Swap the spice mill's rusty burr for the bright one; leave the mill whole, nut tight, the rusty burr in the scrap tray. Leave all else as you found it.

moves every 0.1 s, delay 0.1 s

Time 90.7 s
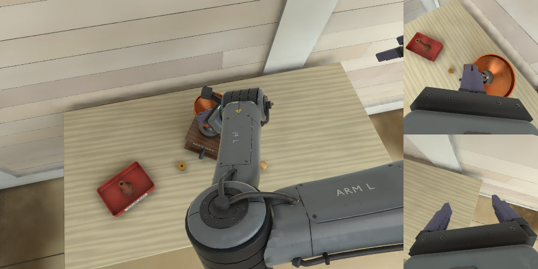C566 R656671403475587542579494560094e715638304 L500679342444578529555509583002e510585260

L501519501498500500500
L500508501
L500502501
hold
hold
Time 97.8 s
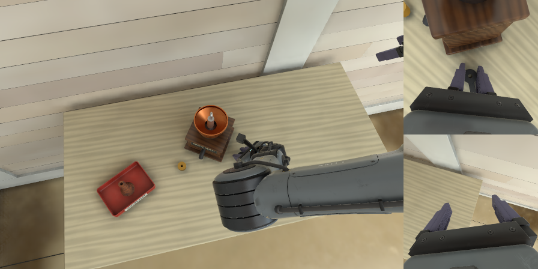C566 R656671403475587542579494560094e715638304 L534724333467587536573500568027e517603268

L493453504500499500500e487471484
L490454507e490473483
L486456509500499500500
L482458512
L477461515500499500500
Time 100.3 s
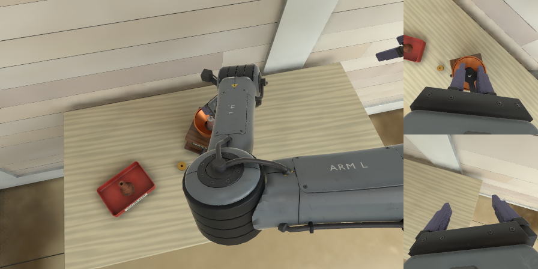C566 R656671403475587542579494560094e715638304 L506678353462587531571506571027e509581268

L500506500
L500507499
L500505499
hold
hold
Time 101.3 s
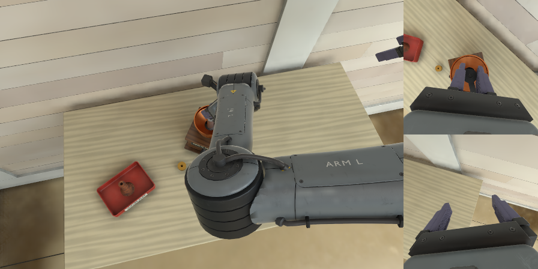C566 R656671403475587542579494560094e715638304 L506685353461587531570506571027e509584269

L500513500503501497500
L500511500502500497500
L499506500
L500502499501500499500
hold
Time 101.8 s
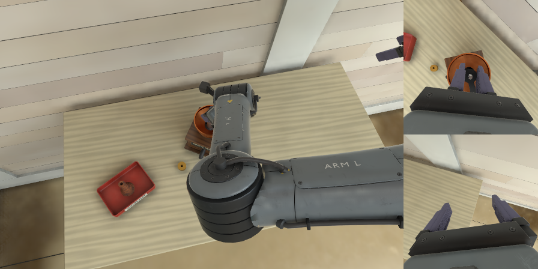C566 R656671403475587542579494560094e715638304 L506689353465587535571501570027e510586267

hold
L500501500500500500517
hold
hold
hold
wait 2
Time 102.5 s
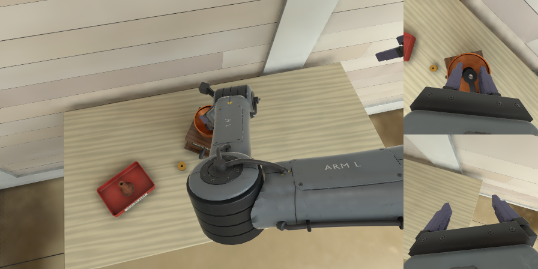C566 R656671403475587542579494560094e715638304 L506689353465587535571500570044e510586267

L500498500
L500486500
L498474498499499499500
L490469488497497496500
L482472478495495494500
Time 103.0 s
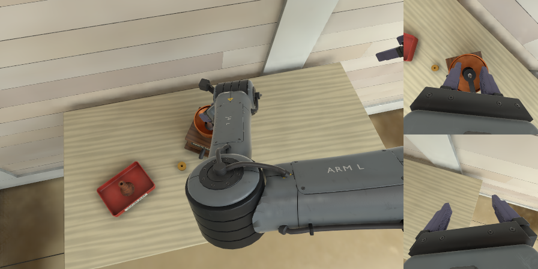C566 R656671403475587542579494560094e715638304 L506682352466588534570500571044e509581264

L474489469494494493500
L470508465494493491500
L471521464494493491500
L473528467494493491500
L477535471493492491500e500507508
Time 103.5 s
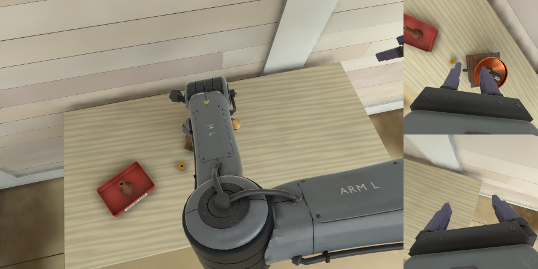C566 R656671403475587542579494560094e715638304 L491683334477595520561498579044e509579256

L481540476493492491500e499510519
L487545481494493491500e501518523
L491547486494493492500e504525528
L495550490494493492500e507529534
L498548495495494493500
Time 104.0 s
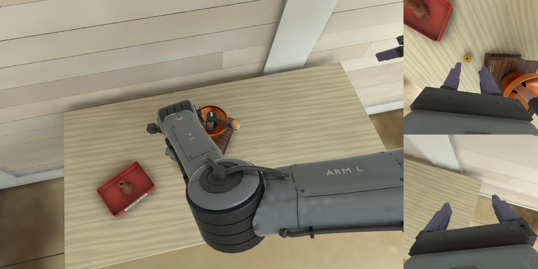C566 R656671403475587542579494560094e715638304 L482707323492600505548499588044e511590271

L500540497496496495500
L500530498497497497500
L499517499
L500507500500499500500
hold
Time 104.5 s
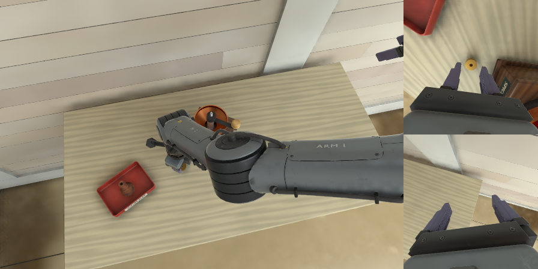C566 R656671403475587542579494560094e715639304 L482724322499600500543500590044e516601283

L499500500500500500500
L500500500
L500500500
L500503499
L500516500
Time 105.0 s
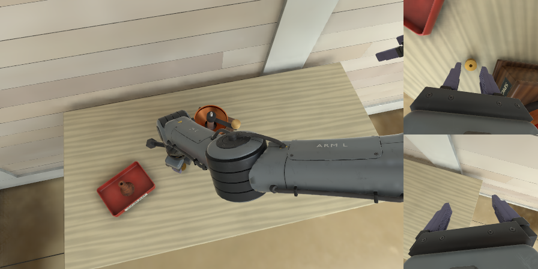C566 R656671403475587542579494560094e715639304 L482725322500600500543500590044e516601283

L501528501
L502522501500500499500
L500509500
L498502500
hold
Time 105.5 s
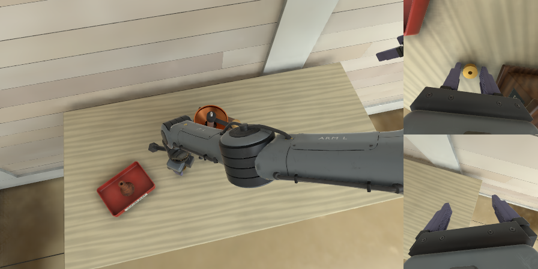C566 R656671403475587542579494560094e715639304 L482733322500600500542500591044e522609290

hold
L500500500
L499499499500500500460
L500500500500500500460
L500500500500500500460
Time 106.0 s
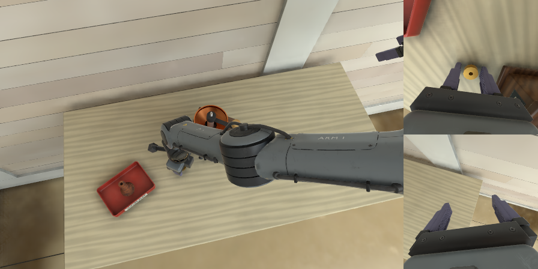C566 R656671403475587542579494560094e715639304 L482734322500600500542500591044e522609290

hold
hold
L500500500500500500470
L500498501500499500500
L500486501500497500500
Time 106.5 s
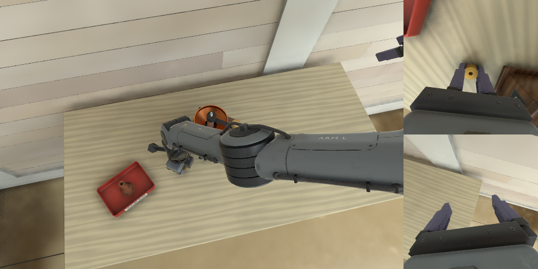C566 R656671403475587542579494560094e715639304 L482734322500600500542500591029e522609290

L500472500500495500500
L499460501500490500500
L502455503500485500500
L506456507500482500500
L508459509500482499500
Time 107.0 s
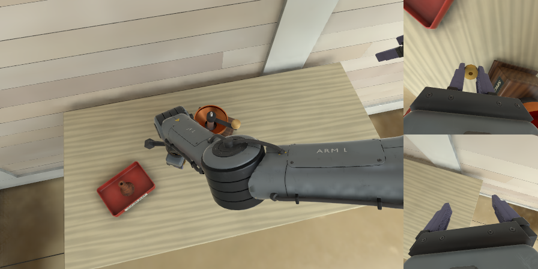C566 R656671403475587542579494560094e715639304 L483715323499600500524500597029e512594275

L510463512500482499500
L512466514500482500500
L514468515499482500500e496486498
L514469516499482499500
L515470517500482499500
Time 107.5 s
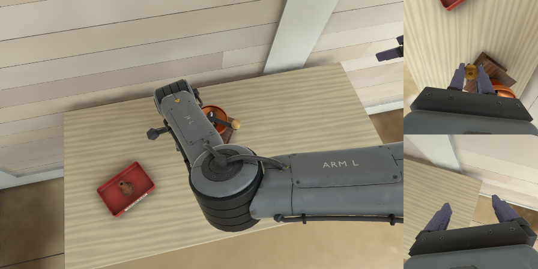C566 R656671403475587542579494560094e715638304 L490695331500600500489500599029e510586272

L517472518500483500500
L518472520500483500500
L519472522500482500500
L521471523500482499500
L522473524500483499500e498488519
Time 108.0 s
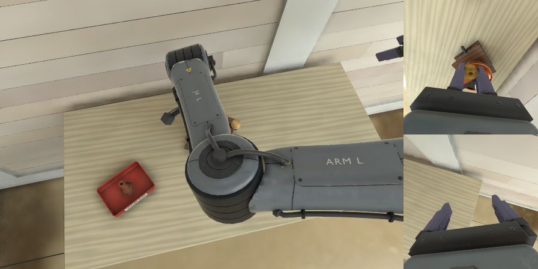C566 R656671403475587542579494560094e715638304 L500679342500600500456500590029e509583275

L520481522499486500500e498485522
L516490518499489500500e500491519
L510496510500494500500e500494511
L504499504500495500500e499492506
L501499502500483500500e500497503
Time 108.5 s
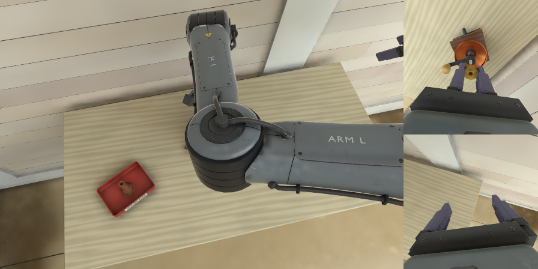C566 R656671403475587542579494560094e715639304 L508671351500600499438500579029e508578283

L500499501500469500500
L500501500500463500500
L500501500500465500500
L500499500500479500500e500500499
L499499500500493500500
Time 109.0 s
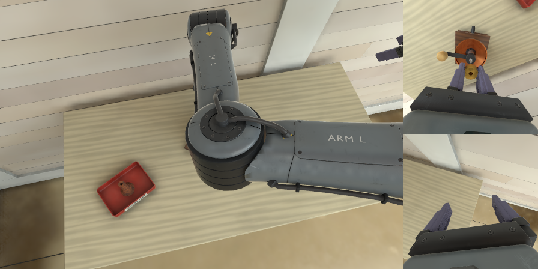C566 R656671403475587542579494560094e715638304 L509672351500600499406500534029e509579283

hold
hold
L501505499
L501509499
L500512499501500500500
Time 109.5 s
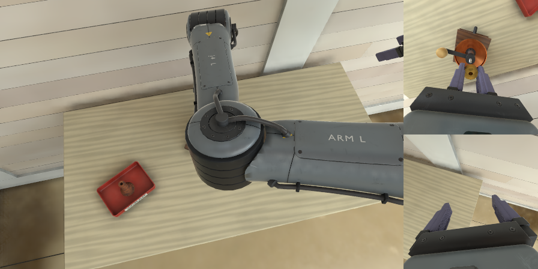C566 R656671403475587542579494560094e715638304 L509673351500600499405500531029e509580283

L499513500
L500513499
L500511500
L500508500
L500507500
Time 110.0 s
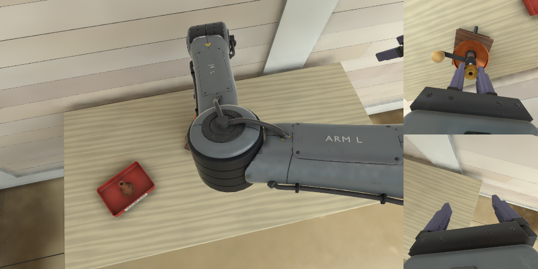C566 R656671403475587542579494560094e715638304 L508680350500600500405500531029e510583283

L500507501
L500507501
L500508500
L500509499
L500506500
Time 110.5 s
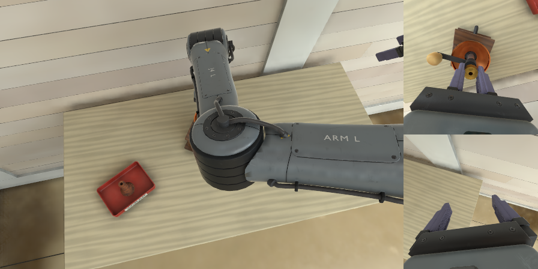C566 R656671403475587542579494560094e715638304 L508684351500600500405500531029e510585284

hold
hold
L500502500500522500500
L500502500500545500500e498492504
L500502500500553501500
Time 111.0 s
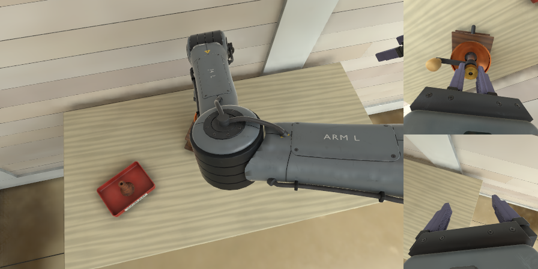C566 R656671403475587542579494560094e715638304 L508684351500600500421500561029e510583285

L500502500500553501500
L500502500500553500500
L501502500500553500500
L501502500501553500500e499492504
L501502500501553500500
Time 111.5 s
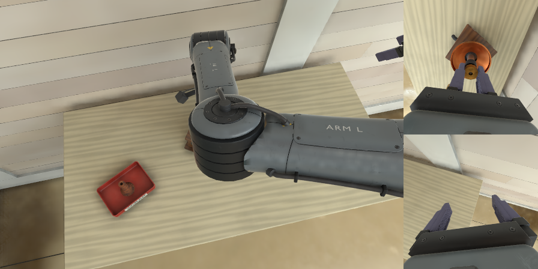C566 R656671403475587542579494560094e715638304 L508684351500600500509500600029e509579287

L501502500500554500500
L501502499500553500500
L501502499501553500500e499490504
L500502499500553500500
L500502499500553500500
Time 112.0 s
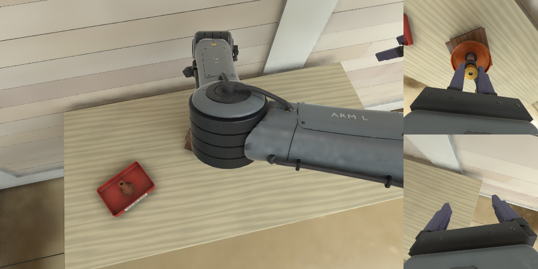C566 R656671403475587542579494560094e715638304 L508684351500600500590500544029e509574290

L500502499501553500500
L500502499500553500500
L500502499500553500500e501488507
Re501501501 L500501499500553500500
L500501499500553500500e500497502
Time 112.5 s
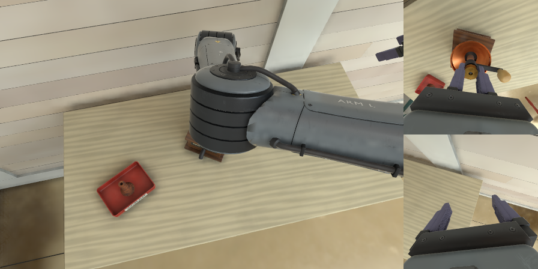C566 R656671403475587542579494560094e715638304 L509685351500600500585500447029e509569293

L500501499500553500500
L499501499500549500500
L499501499500530500500
L499501499500510500500
hold
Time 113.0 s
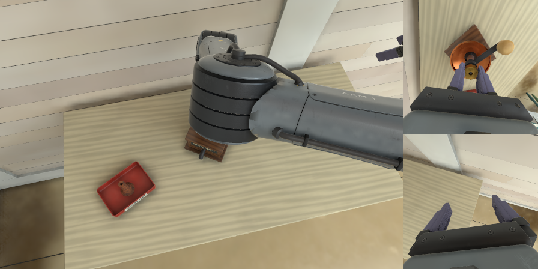C566 R656671403475587542579494560094e715638304 L509685351500600500533500405029e510567294

hold
L499501499500499500511
hold
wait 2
L500501500
L500500501500500500500
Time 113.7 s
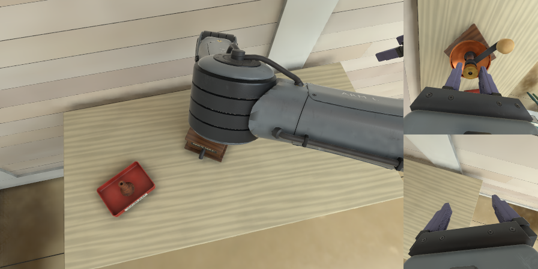C566 R656671403475587542579494560094e715638304 L508685350500600500533500406040e510567294

L500500500500488500500
L500500500500467500500
L500500499500454500500
L500500500500450500500
L500500500500449500500
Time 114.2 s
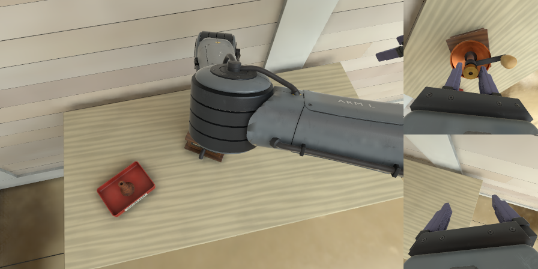C566 R656671403475587542579494560094e715638304 L508685351500600500582500443040e509571291

L500500500500449500500
L500500500500450500500
L500500500500450500500
L500500500500449500500e500506497
L500500500500449500500
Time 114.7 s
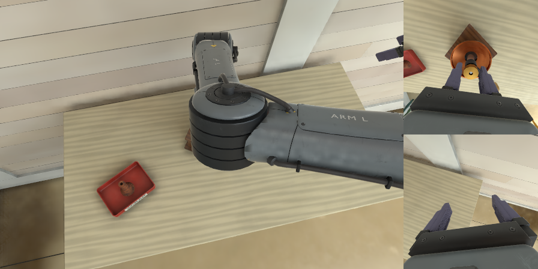C566 R656671403475587542579494560094e715638304 L508685350500600500593500536040e509576288

L500499501500449500500
L500500500500449500500
L500500500500450500500
L500500500500450500500
L500500500500449500500e501506498
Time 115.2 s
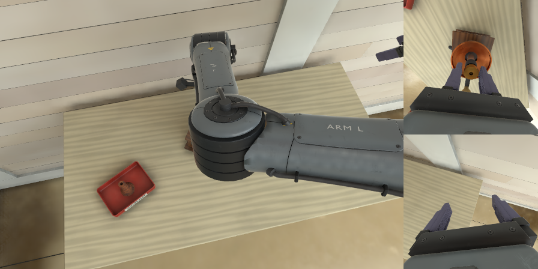C566 R656671403475587542579494560094e715638304 L508685351500600500522500598040e510581286

L500500500500449500500
L500500500500449500500
L501501499500450500500
L500500500500450500500e501505499
L500500501500449499500
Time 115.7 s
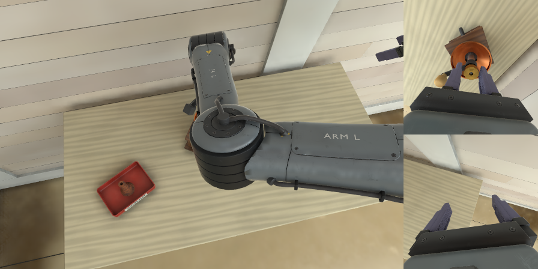C566 R656671403475587542579494560094e715638304 L509685350500600500431500572040e510584284

L500500501500449499500
L500500499499450500500
L500500500500450500500
L500500500500449500500e501505498
L500500499500449500500
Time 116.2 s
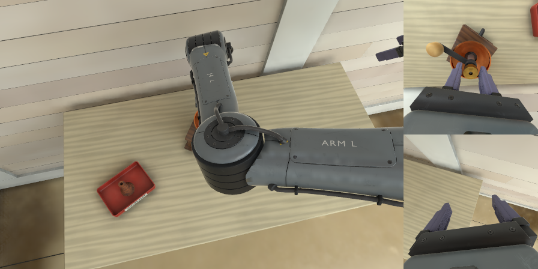C566 R656671403475587542579494560094e715638304 L508685350500600500402500483040e511588283

L500499501500449500500
L500500500500450500500
L500500500500450500500
L500501499500461500500e501503500
L500500500500481500500
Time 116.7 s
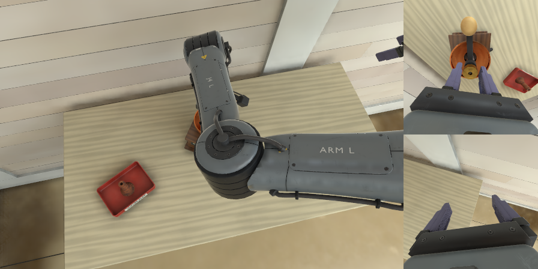C566 R656671403475587542579494560094e715638304 L508685350500600500453500412040e512591282

hold
hold
hold
L500500500500500500460
hold
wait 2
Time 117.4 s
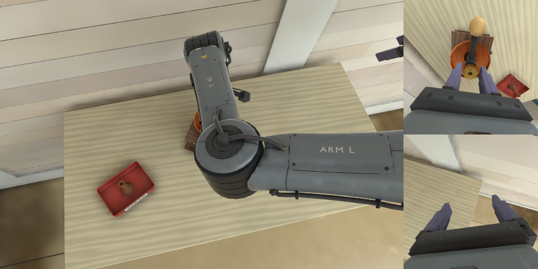C566 R656671403475587542579494560094e715638304 L508684351500600500457500410029e512591282

hold
hold
L500500500500512500500
L500501500500533500500
L500501500500547500500
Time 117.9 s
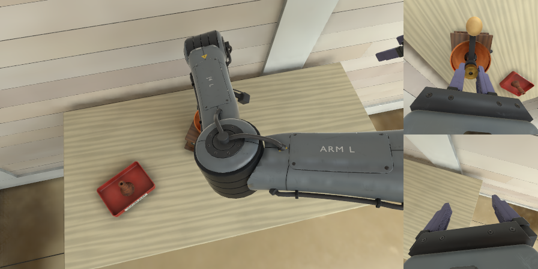C566 R656671403475587542579494560094e715638304 L508684351500600500437500423029e512591282

L500501500500550500500
L500501500500550500500
L500501500500551500500e497491503
L500501500500551500500
L500501500500551500500
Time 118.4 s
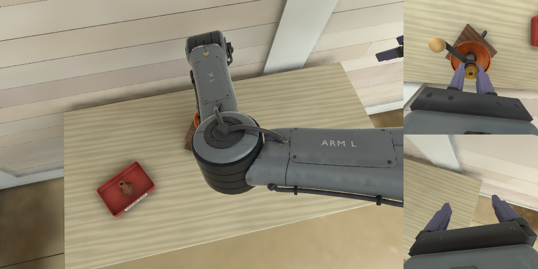C566 R656671403475587542579494560094e715639304 L508685351500600500400500509029e511587284

L500501500500551500500
L500501500500551500500
L500501500500551500500
L500501500500551500500e499492504
L500501500500550500500
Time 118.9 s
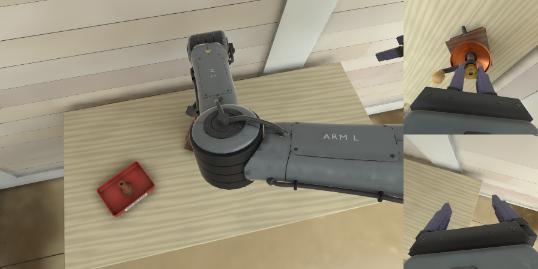C566 R656671403475587542579494560094e715638304 L508685351500600500452500588029e510583285

L500501500500551500500
L500501500500551500500
L500501500500551500500e499492504
L500501500500551500500
L500501500500551500500
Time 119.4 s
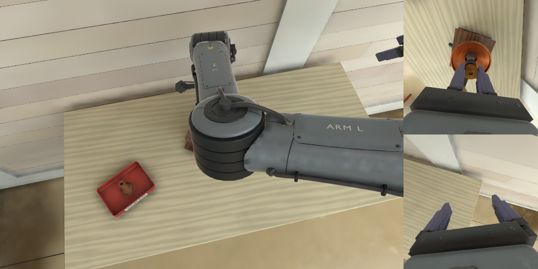C566 R656671403475587542579494560094e715638304 L508685351500600500547500588029e509579287

L500501500500550500500
L500501500500551500500e499489504
L500501499500551500500
L500501499500551500500
L500501500500551500500
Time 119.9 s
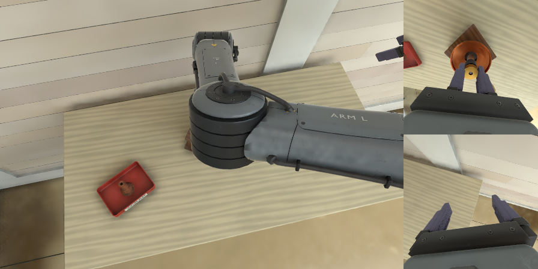C566 R656671403475587542579494560094e716639304 L508685351500600500599500510029e509575289

L500501500500551500500
L500501500500550500500
L500501499500550500500e501488506
Re499498499 L500501499500551500500
L500501499500551500500
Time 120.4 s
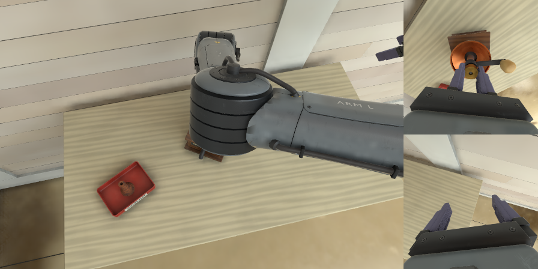C566 R656670403475587542580494560094e715638304 L508685351500600500564500423029e509569293

L500501500500539500500
L500501500500519500500
hold
hold
L500501499500499500511
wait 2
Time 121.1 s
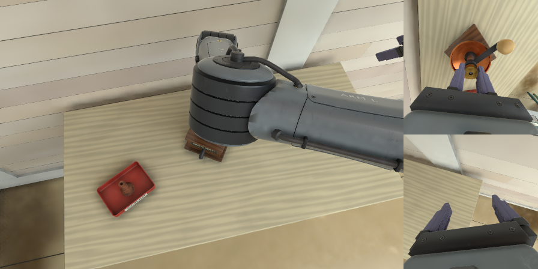C566 R656671403475587542579494560094e715638304 L509685351500600500533500405029e509568294

hold
hold
hold
L500499501500496500500
L500499501500478500500
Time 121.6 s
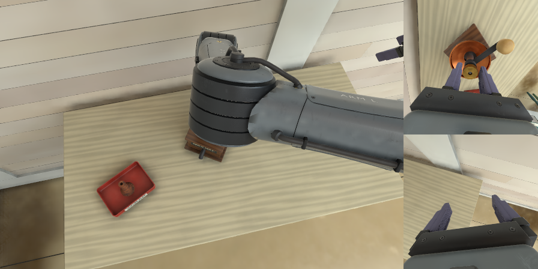C566 R656671403475587542579494560094e715638304 L508685351500600500535500406040e509568293

L500500500500459500500
L500501500500451500500
L500500500500450500500
L500500500500449500500e500506495
L500500500500449500500
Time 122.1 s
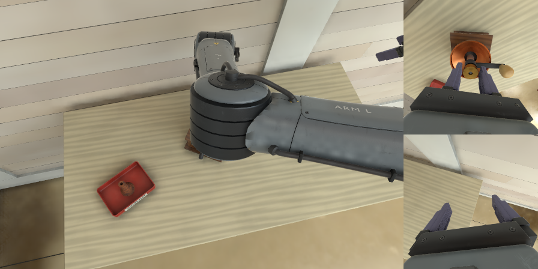C566 R656670403475587542579494560094e715638304 L508685351500600500595500469040e509573290

L500500501500450500500
L500501500500449500500
L500500500500449500500
L500500500500450500500
L500500500500450500500e500505497
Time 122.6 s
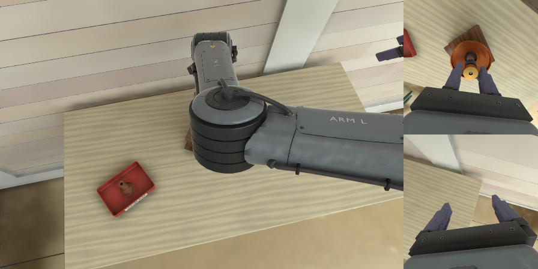C566 R656671403475587542579494560094e715638304 L508685351500600500579500562040e509578288

L500500500500449500500
L500499500500449500500
L500500500500449500500
L500501500500449500500
L500500500499450500500
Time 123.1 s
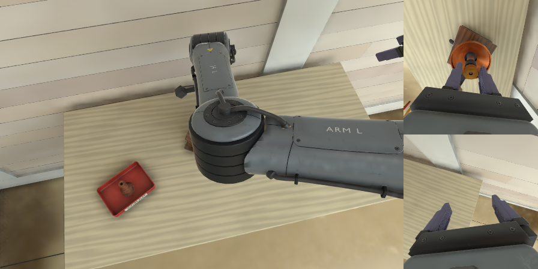C566 R656671403475587542579494560094e715638304 L508685351500600500492500600040e510582285

L500500500500450500500
L500500500500449500500e501505498
L500500499500449500500
L500500501500449500500
L500501500500449500500
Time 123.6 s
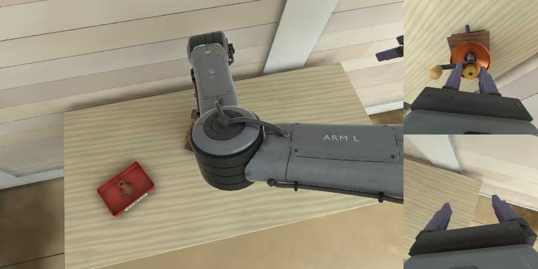C566 R656671403475587542579494560094e715638304 L508685351500600500413500549040e511586284

L500500500500450500500
L500500500500450499500e501505499
L500500500500449500500
L500499500500449500500
L501500500500449500500
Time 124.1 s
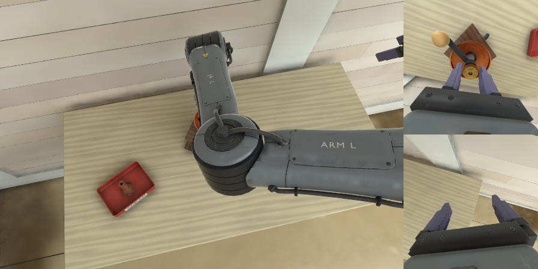C566 R656671403475587542579494560094e715638304 L508685351500600500411500455040e511590283

L500500500500449500500e501504499
L500500500500453500500
L499500500500471500500
hold
hold
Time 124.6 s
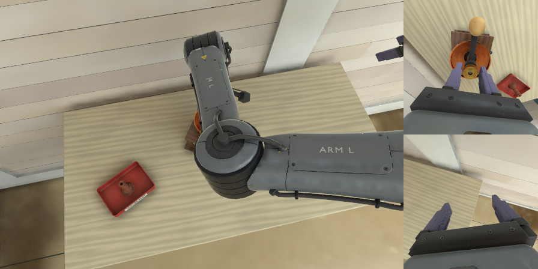C566 R656671403475587542579494560094e715638304 L508685351500600500457500410040e512592282

hold
L501500500500500500460
hold
L500500500
hold
hold
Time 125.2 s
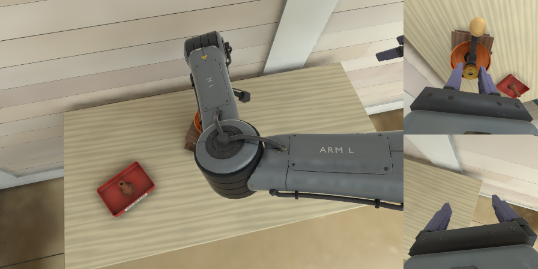C566 R656671403475587542579494560094e715638304 L509685351500600500457500410029e512592282

hold
L500500500500512500500
L500500500500533500500
L500500500500546500500
L500500500500550500500
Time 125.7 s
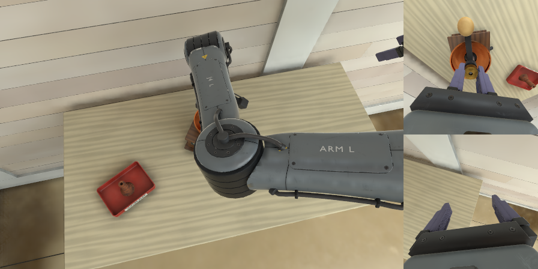C566 R656671403475587542579494560094e715638304 L509685351500600500423500436029e512590283

L500500500500551500500e497490503
L500500500500551500500
L500500500500551500500
L500500500500551500500
L500500500500551500500
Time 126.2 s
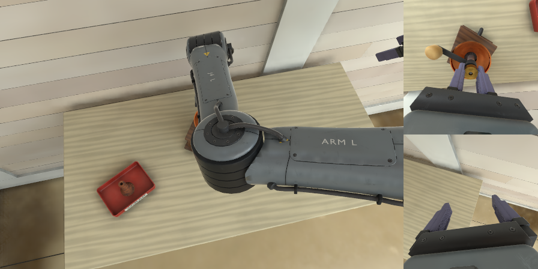C566 R656671403475587542579494560094e715639304 L508685351500600500404500529029e511586284

L500500500500551500500
L500500500500551500500
L500500500500551500500e498490504
L500500500500550500500
L500500500500550500500
